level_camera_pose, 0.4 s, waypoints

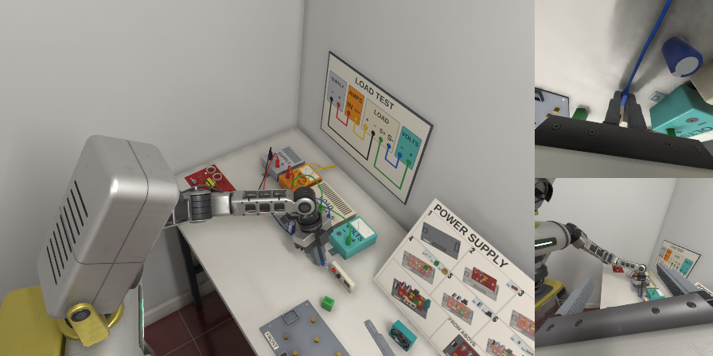R 114 691 291, -37 7 93, 84 -40 36, 110. L 154 1086 721, 26 93 -27, 73 0 68, 12. Base. Camera 1961, 0 72 69, 100 0 0
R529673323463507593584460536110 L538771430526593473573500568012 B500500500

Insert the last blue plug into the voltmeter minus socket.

L531740425525597495586480547000
